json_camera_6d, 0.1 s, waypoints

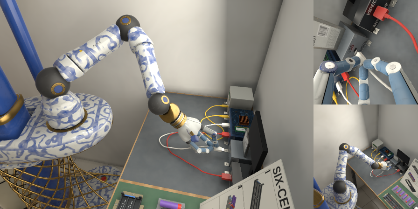R 196 153 765, 75 61 25, -61 51 61, 7, tips 0 -21 146, 7 0 142, -8 -1 142. Base. Camera 651, -4 -79 -62
{"arm": {"position": [0.196, 0.153, 0.765], "rotation": [-0.248, 0.606, -0.756, -0.614, 0.505, 0.606], "gripper": 0.007, "thumb": [0.000, -0.021, 0.146], "index": [0.007, 0.000, 0.142], "middle": [-0.008, -0.001, 0.142]}, "base": [0.000, 0.000, 0.000]}

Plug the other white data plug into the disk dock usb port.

{"arm": {"position": [0.204, 0.162, 0.777], "rotation": [-0.235, 0.606, -0.760, -0.616, 0.512, 0.599], "gripper": 0.006, "thumb": [0.000, -0.021, 0.147], "index": [-0.006, -0.001, 0.134], "middle": [0.005, -0.001, 0.136]}, "base": [0.000, 0.000, 0.000]}
